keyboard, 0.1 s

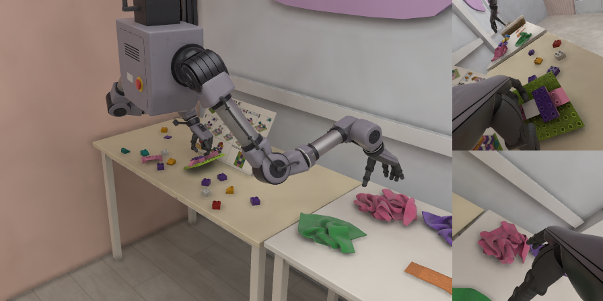R 518 714 1362, 0 100 0, 86 0 51, 96, tips 15 -12 123, 26 105 124, 5 106 125, -16 106 122, -40 102 103. L -105 862 1877, -1 100 -4, -81 1 59, 26, tips 15 -18 109, 23 -74 110, 5 -43 74, -11 -40 66, -27 -38 59. Base. Camera 910, 0 41 91, 100 -1 0

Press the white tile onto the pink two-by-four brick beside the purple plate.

L> x1
